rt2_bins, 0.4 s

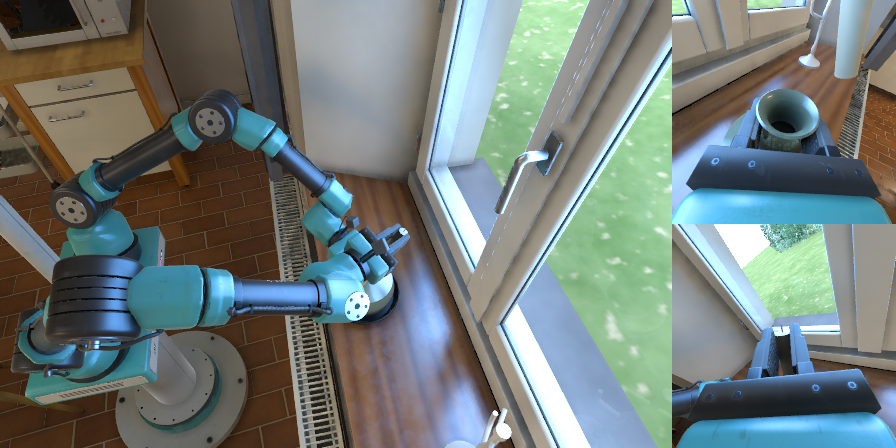R 771 -216 356, 89 45 0, 44 -86 -25, 17. L 734 -145 135, 48 -86 -17, -88 -48 -2, 46. Camera 557 -706 1043, 11 62 -78, 98 -20 -2

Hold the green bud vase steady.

0 111 154 143 123 83 165 255 128 128 128 128 128 128 146
